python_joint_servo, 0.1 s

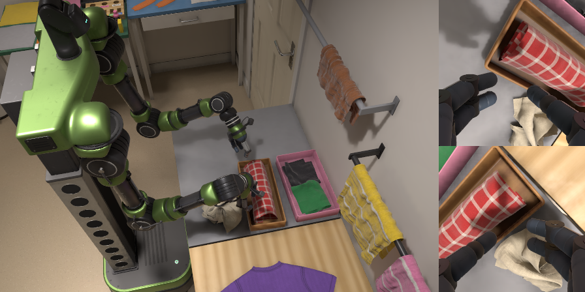R joints 11 -1 126 36 -88 127, 507 -232 162, 24 0 -97, -64 -76 -16, 32, tips 0 -25 145, 12 24 146, -12 24 146. L joints -18 9 113 34 -82 137, 530 -3 162, 16 -15 -98, 38 -90 20, 32, tips 0 25 146, 12 -24 146, -12 -24 146. Torso joints 636. Base. Camera 298 -898 1397, 9 60 -79, 98 -19 -3
right.servo_j([0.195, -0.020, 2.203, 0.634, -1.538, 2.218])
right.gripper.move(0.032)
right.move_thumb(0.000, -0.025, 0.145)
right.move_index(0.012, 0.024, 0.146)
right.move_middle(-0.012, 0.024, 0.146)
left.servo_j([-0.314, 0.159, 1.979, 0.588, -1.426, 2.396])
left.gripper.move(0.032)
left.move_thumb(0.000, 0.025, 0.146)
left.move_index(0.012, -0.024, 0.146)
left.move_middle(-0.012, -0.024, 0.146)
torso.move(0.636)
base.move(0.000, 0.000, 0.000)

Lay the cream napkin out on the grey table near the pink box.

right.servo_j([0.209, -0.107, 2.269, 0.569, -1.477, 2.312])
right.move_thumb(0.000, -0.025, 0.146)
left.servo_j([-0.378, 0.149, 1.975, 0.552, -1.463, 2.370])
left.move_index(0.012, -0.024, 0.147)
left.move_middle(-0.012, -0.024, 0.147)
